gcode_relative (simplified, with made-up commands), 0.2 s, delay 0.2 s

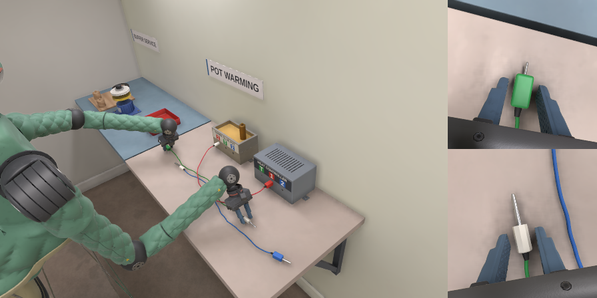R 672 -410 935, -6 -42 -91, -99 14 1, 33. L 817 313 935, 7 44 -89, 98 -18 0, 36. Camera 6 -1039 1967, 56 60 -58, 67 -73 -10

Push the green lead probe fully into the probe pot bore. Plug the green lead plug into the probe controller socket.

T1 G91 G1 X0.0 Y0.0 Z0.0 A0.0 B0.0 C0.0 S0.1
T2 G91 G1 X0.0 Y-0.7 Z0.0 A0.0 B0.0 C0.0 S0.3
